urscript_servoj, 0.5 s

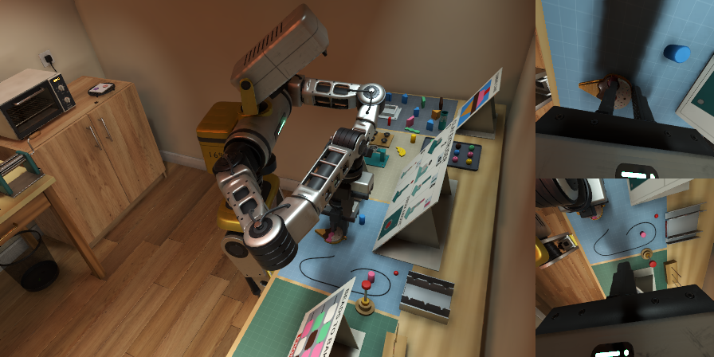R joints 106 57 -85 127 -72 99 -8, 329 -200 262, 0 0 -100, 98 -18 0, 0. L joints 88 0 -115 105 -99 66 6, 286 -51 23, 0 0 -100, 98 -20 0, 27. Torso joints 466. Base. Camera 420 -918 982, -29 72 -64, 95 28 -12
servoj([1.8428, 1.0026, -1.4887, 2.2124, -1.2616, 1.7293, -0.1441]) # right
rq_move(255) # right
servoj([1.5353, 0.0013, -2.0155, 1.8403, -1.7343, 1.1521, 0.1116]) # left
rq_move(192) # left
set_torso([0.466])
set_base([0.000, 0.000, 0.0000])

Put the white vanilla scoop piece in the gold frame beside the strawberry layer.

servoj([1.5313, 0.0001, -2.0190, 1.8372, -1.7383, 1.1493, 0.1116]) # left
rq_move(169) # left
set_base([0.000, 0.000, 0.0002])
